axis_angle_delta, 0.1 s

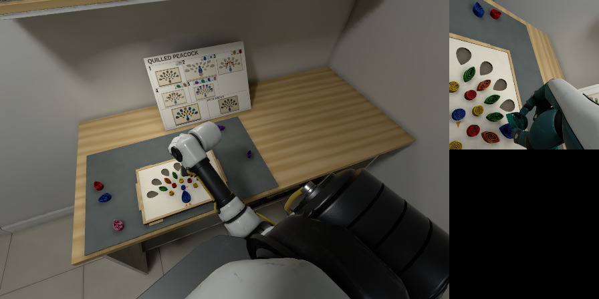R 469 -223 74, 8 -15 -98, 89 47 0, 12, tips 15 28 124, 15 65 125, 6 44 69, -10 41 61, -22 40 55. Base. Head -40 52. Camera 56 -52 700, 45 -40 -80, -65 -76 1

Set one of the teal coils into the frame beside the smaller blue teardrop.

position: -3.0 -3.6 -0.5; rotation: -0.05 0.05 -1.00 6.0; gripper: 0.0; thumb: 0.1 0.4 -0.1; index: 0.0 -0.4 -0.1; middle: 0.0 0.0 0.0; ring: 0.0 0.0 0.0; little: 0.0 0.0 0.0
base: 0.0 0.0 0.0
